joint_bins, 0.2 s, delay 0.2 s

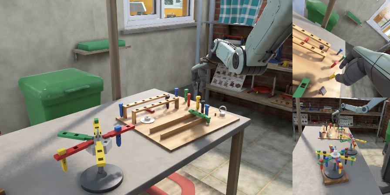R joints 22 39 56 17 -61 -27, 783 -212 139, 0 1 -100, 100 3 0, 11, tips 20 35 149, 21 77 150, 8 52 90, -13 48 80. Torso joints 777. Base. Camera -337 587 582, 86 -38 -34, -41 -91 -2

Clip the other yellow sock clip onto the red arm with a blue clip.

128 129 124 129 131 127 25 128 128 128 128 128 128 128 128 128 128 128 128 128 128 128 128
